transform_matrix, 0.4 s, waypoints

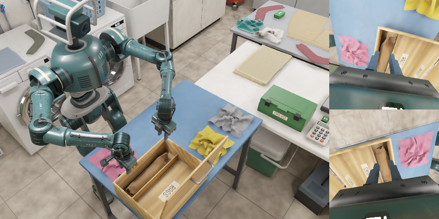R 534 -210 1018, -10 1 -99, -99 2 10, 29. L 536 34 1017, -11 0 -99, 99 -1 -11, 29. Base. Camera 1142 -591 2084, -48 51 -72, 75 66 -4
right matrix: -0.024 -0.994 -0.103 0.534 -1.000 0.023 0.012 -0.210 -0.010 0.103 -0.995 1.018; gripper: 0.029
left matrix: 0.010 0.994 -0.107 0.536 1.000 -0.010 -0.002 0.034 -0.003 -0.107 -0.994 1.017; gripper: 0.029
base: 0.000 0.000 0.000

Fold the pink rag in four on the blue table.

right matrix: -0.024 -1.000 -0.008 0.400 -1.000 0.024 0.008 -0.213 -0.008 0.009 -1.000 0.972
left matrix: 0.011 1.000 -0.013 0.400 1.000 -0.011 -0.010 -0.011 -0.010 -0.013 -1.000 0.971
